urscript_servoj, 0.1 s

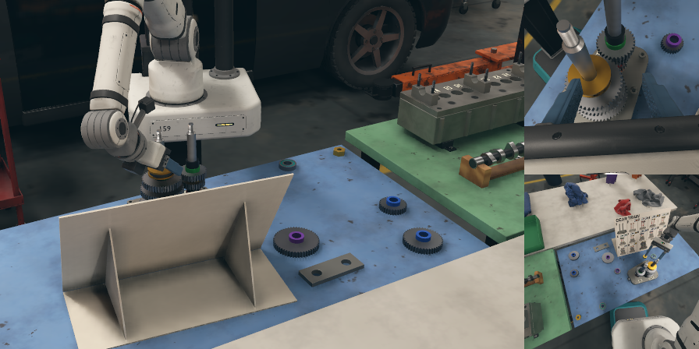R joints 17 45 90 17 90 16, 507 -70 169, -56 49 -67, 66 75 0, 67. Torso joints 493. Base. Camera 1887 -135 902, -86 18 -48, 19 98 2
servoj([0.3025, 0.7925, 1.5716, 0.3029, 1.5650, 0.2871])
rq_move(99)
set_torso([0.493])
set_base([0.000, 0.000, 0.0000])

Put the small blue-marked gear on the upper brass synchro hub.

servoj([0.2609, 0.8029, 1.5369, 0.3320, 1.5789, 0.3230])
rq_move(145)
